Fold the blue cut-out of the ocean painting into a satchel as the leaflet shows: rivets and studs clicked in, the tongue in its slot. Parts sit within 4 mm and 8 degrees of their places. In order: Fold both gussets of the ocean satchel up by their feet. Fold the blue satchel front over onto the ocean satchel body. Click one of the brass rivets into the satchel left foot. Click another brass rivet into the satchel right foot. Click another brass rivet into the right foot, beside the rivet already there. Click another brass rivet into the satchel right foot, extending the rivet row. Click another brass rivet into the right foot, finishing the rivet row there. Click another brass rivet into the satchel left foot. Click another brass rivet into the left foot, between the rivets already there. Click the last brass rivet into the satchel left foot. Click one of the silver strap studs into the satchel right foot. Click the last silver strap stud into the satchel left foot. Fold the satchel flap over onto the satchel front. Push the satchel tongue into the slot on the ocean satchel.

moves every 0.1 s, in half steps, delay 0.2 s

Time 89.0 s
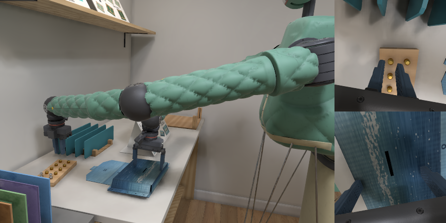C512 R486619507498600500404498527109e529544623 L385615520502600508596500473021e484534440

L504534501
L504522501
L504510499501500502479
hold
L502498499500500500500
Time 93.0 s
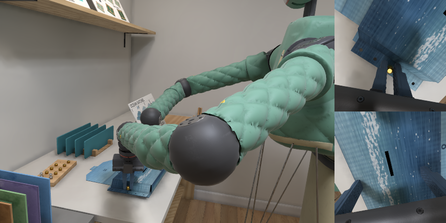C512 R486619507498600501404498526109e529544624 L470623470499600509599500511013e520536353

L506502511
L504506505
L501508504
L501508502
L503508501
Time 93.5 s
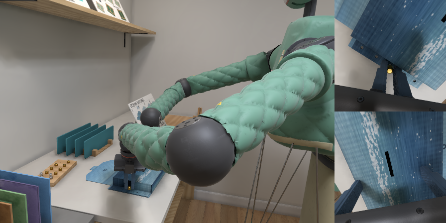C512 R486619507498600501404498526109e529544624 L471625472499600509599500511013e519538355

L503508501e493502509
hold
hold
L503498501
L503490501
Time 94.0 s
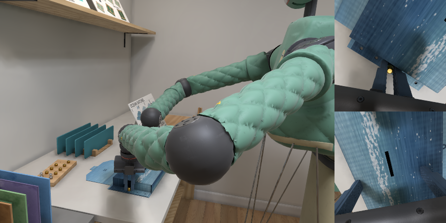C512 R486619507498600501404498526109e529544623 L471626472499600509599500511013e519537355

L503488501
L502492499
L504502499
L502508499
L503508501
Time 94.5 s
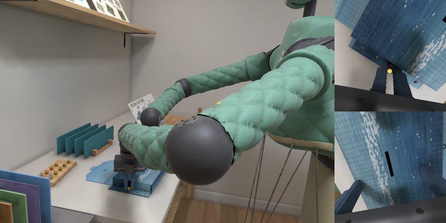C512 R486619507498600501404498526109e529544624 L471626471499600509599500511013e519537354

L501506502
L501508502
hold
hold
L503498501
L503490501
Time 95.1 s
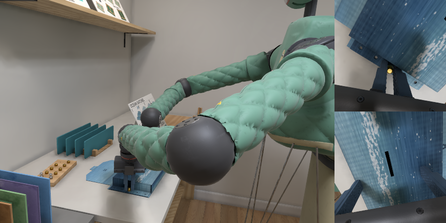C512 R486619507498600501404497526109e529544623 L471626471499600509599500511013e519537355

L501488504
L503492508
L505502507
L504508505
L503508503
